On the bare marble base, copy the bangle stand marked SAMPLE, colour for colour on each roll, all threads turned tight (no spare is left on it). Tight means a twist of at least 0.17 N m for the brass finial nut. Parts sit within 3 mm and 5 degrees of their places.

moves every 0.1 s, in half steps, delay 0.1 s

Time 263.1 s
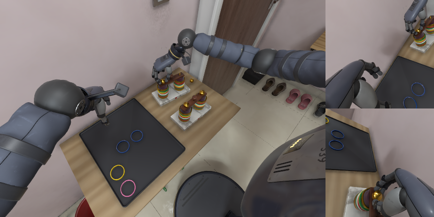C555 R498628383501600500400501499017t515530624i524561626m506562625r490540558l479541553e597592366 L452598317500600500526500404064t515493624i524414626m506414626r490460566l479462559e441547215

R500500500500598500500r500501499l500501499
R498500499500600500500
R498500499500600500500
R500500500500590500500r499501499
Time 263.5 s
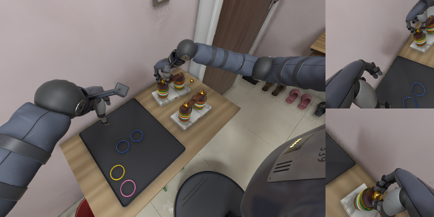C555 R498628383500600500425500566017t514530624i524561626m506562625r490542557l478541551e595598362 L452598317500600500526500404064t515493624i524414626m506414626r490460566l479462559e441547215

R500500500501576498500e443506476
R500500500501552498500
hold
hold
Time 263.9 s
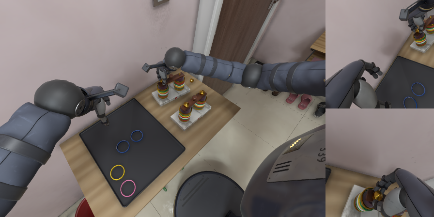C555 R498629383499600500471500596017t514530624i524561626m506562625r490542556l478542551e584600356 L452598317500600500526500404064t515493624i524414626m506414626r490460566l479462559e441547215

hold
Rt501507499i499496499m500497499
R500500500500496500500t499500500i500499500m500499500
R500498500500474500500t500499500i500502500m500502500
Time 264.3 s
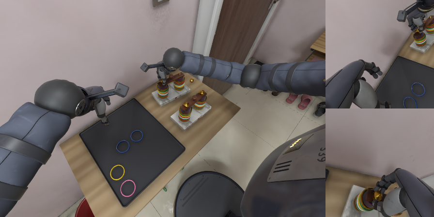C555 R498628383500600500473500596017t514529624i524561626m506562625r490542556l478542551e583600356 L452598317500600500526500404064t515493624i524414626m506414626r490460566l479462559e441547215

R500498500500450500500t500498500i500503500m500503500
R502498501500424500500t500497500i500504500m500504500
R502498501500406500500t500497500i500504500m500504500
R502498501500398500500i500504500r500500501l500500501
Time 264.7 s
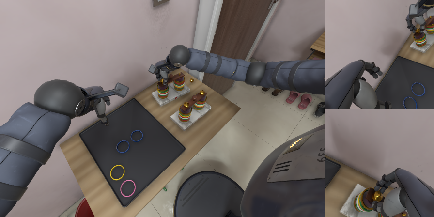C555 R497628383500600500441500581023t514527624i524564626m506565625r490542556l478542551e591599360 L452598317500600500526500404064t515493624i524414626m506414626r490460566l479462559e441547215

R502498501497398501500t501500500i500503500r500500503l501498503
R500498500497402501500r500499504l501497504
R500500500499406502500r500498507l500499503e498458525
R499500502499406502500t501500500r500499505l501498503
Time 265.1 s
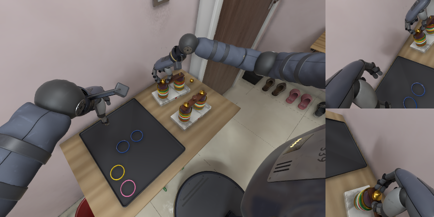C555 R498628383501600500402501518028t514525624i524568626m506568625r490542559l479540554e598593366 L452598317500600500526500404064t515493624i524414626m506414626r490460566l479462559e441548215

R501498503499406502500l500500504
R500500500498404499500r500500502
R500500500500400500500r500500502l500501503
R498500499500408500500
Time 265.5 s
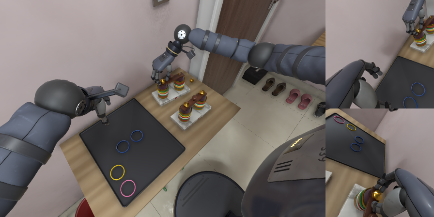C555 R498628384501600500414501449028t515525624i524568626m506568625r490541564l478539558e589585368 L452598317500600500526500404064t515493624i524414626m506414626r490460566l479462559e441547215

R498500499500426500500r500500501
R501500498500452500500
R503500499500480500500
hold
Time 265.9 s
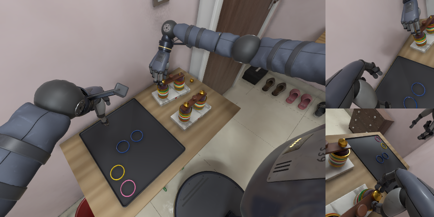C555 R497628383500600500454500411028t515525624i524568626m506568625r490540566l478539560e571577365 L452598317500600500526500404064t515493624i524414626m506414626r490460566l479462559e441547215

hold
Rt500501500i499497500m500499500
Rt500505500i499493500m500495500
Ri500493499
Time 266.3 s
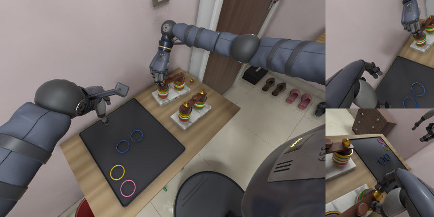C555 R498628383500600500455500411028t515525624i524568626m506568625r490540566l478539560e570576364 L452598317500600500526500404064t515493624i524414626m506414626r490460566l479462559e441547215

Rt500505500i500493499m500494500
Rt500499500i500498500m500494500
Rt500501500i500499500m500499500
Rt501513496i499493498m500495497r500500499l501500499
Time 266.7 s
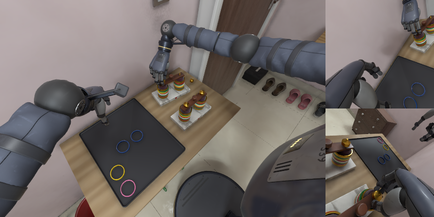C555 R498628383500600500455500411020t515528625i524562626m506562626r490540566l478539560e570576364 L452598317500600500526500404064t515493624i524414626m506414626r490460566l479462559e441547215

Rt502525492i498488496m499490495r500500497l501500497
Rm499490495
R500498500500514500500i498488496m499489496r500500497
R497498501500538500500r500500497l501500498
R499500502500562500500m500489495l501500498
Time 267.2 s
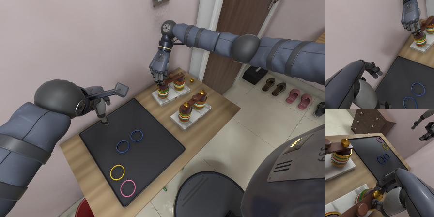C555 R498628383500600500451500413016t515530624i524561626m506562625r490540563l479539557e572577365 L452598317500600500526500404064t515493624i524414626m506414626r490460566l479462559e441547215

R499500502500582500500t502525491i497487495m500488495r500500497l500500498
R499500502502592501500t503527490i497486495m500487494r500501497l500500498e594536514
R499500502502594501500t503530488i497485494m499486493l500500498
R499500502499584502500t504531487r500501497l500501498
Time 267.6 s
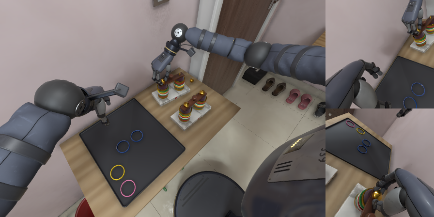C555 R498629383501600501412501453016t515530624i524560625m507562625r490540560l479540554e589586368 L452598317500600500526500404064t515493624i524414626m506414626r490460566l479462559e441547215

R499498502499570502500l500501498
R499498502499554502500m499485493r500501498
R499498502500542500500t505526490i496488495m499487494l500501499
R499498502500536500500t506529488i496487494m499486493r500501499l500501499
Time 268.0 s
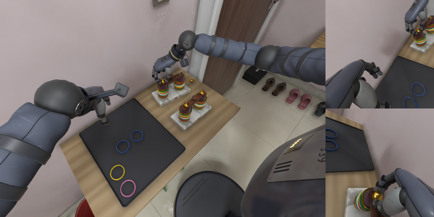C555 R498629383500600500400500504015t513531624i525559625m506562625r490541557l478541552e599589368 L452598317500600500526500404064t515493624i524414626m506414626r490460566l479462559e441548215

R499498502500534500500t506530487i496486494m499485493r499501499
R499498502500534500500
R499498502500534500500t507530487
R500498504500534500500
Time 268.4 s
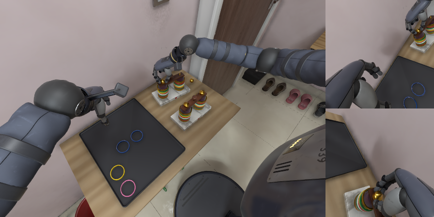C555 R498629383500600500405500530015t512531624i524560625m506562625r490542556l478542551e600591367 L452598317500600500526500404064t515493624i524414626m506414626r490460566l479462559e441547215

R500498504501534498500
R501498503501534498500
R501498503501534498500t510530488i497485494r500501500
R501498503498534499500
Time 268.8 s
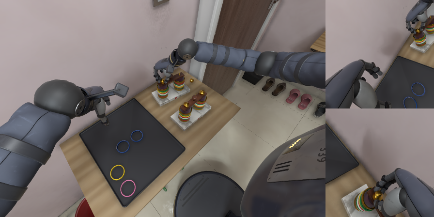C555 R497629383500600500413499550014t511531624i524560625m506562625r489542556l478542551e598594365 L452598317500600500526500404064t515493624i524414626m506414626r490460566l479462559e441547215

R501498503498534499500
R501498503501536498500t512530488m500484493
R502498501501536498500e479500493
R502498501501534498500
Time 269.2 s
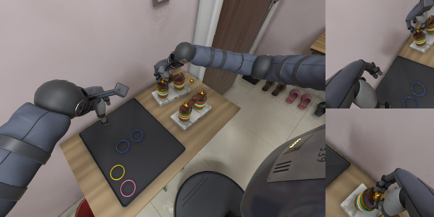C555 R497629383500600500431500573014t510531624i524559625m506562625r490543556l478542551e594596363 L452598317500600500526500404064t515493624i524414626m506414626r490460566l479462559e441547215

R502498501501534498500t514530487
R502498501500534500500
R502498501498534499500
R502498501498526499500
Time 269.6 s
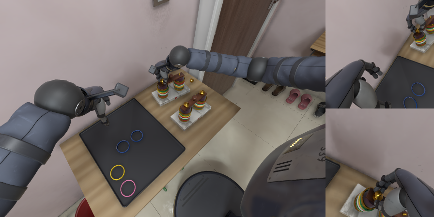C555 R497629383500600501451499587014t510532623i525559625m507562625r490543556l478542551e590597361 L452598317500600500526500404064t515493624i524414626m506414626r490460566l479462559e441547215

Rt516530487m498483492
R504498502501504498500
Rt518531487
Rt515529488m499485492
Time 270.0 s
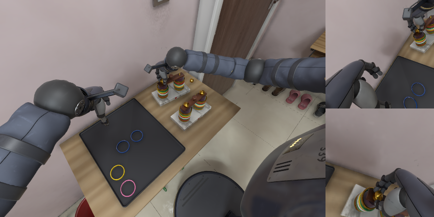C555 R497629383500600500461500592014t509532623i525559625m506562625r490543556l478542551e587597360 L452598317500600500526500404064t515493624i524414626m506414626r490460566l479462559e441547215

Rt509514496i498493498m500493497
Rt499500500i500501500m501500500
R502496501498484499500t500498500i500502500m501502500
R502496501498458499500t500497500i500503500m500503500
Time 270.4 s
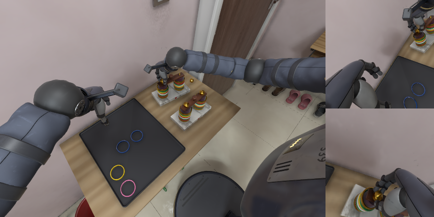C555 R497629383500600500460500592016t509530624i525560625m506563626r490543556l478542551e587597360 L452598317500600500526500404064t515493624i524414626m506414626r490460566l479462559e441547215

R502498501500432500500t501497500i500503500m500504500
R503500499500410500500t502496500i500506500m500505500r500498502l500499502
R501500498500408500500t504497500i499506500r500499504l501498503
R501498498499422502500t504498500r500498507l501498505
